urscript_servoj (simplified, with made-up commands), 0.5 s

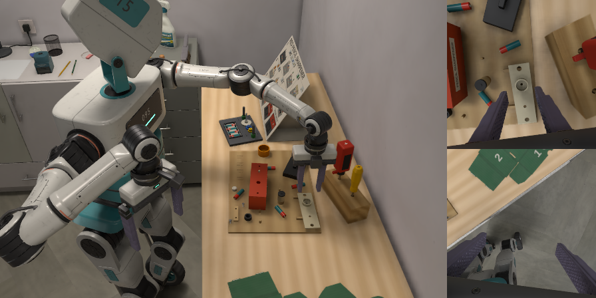R joints 125 69 -91 119 -62 111 -104, 330 -310 301, 0 0 -100, -36 -93 0, 128. L joints 94 9 -106 39 -75 84 140, 630 143 98, 0 0 -100, 93 36 0, 50. Torso joints 393. Base. Camera 722 -875 1094, -27 72 -64, 94 34 -3
right: servoj([2.1900, 1.2096, -1.5903, 2.0692, -1.0897, 1.9441, -1.8223])
right: rq_move(0)
left: servoj([1.6425, 0.1579, -1.8470, 0.6840, -1.3171, 1.4597, 2.4452])
left: rq_move(156)
set_torso([0.393])
set_base([0.000, 0.000, 0.0000])

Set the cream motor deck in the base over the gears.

left: servoj([1.5947, 0.1525, -1.8569, 0.6719, -1.3321, 1.4122, 2.4413])
set_base([0.000, 0.000, -0.0001])
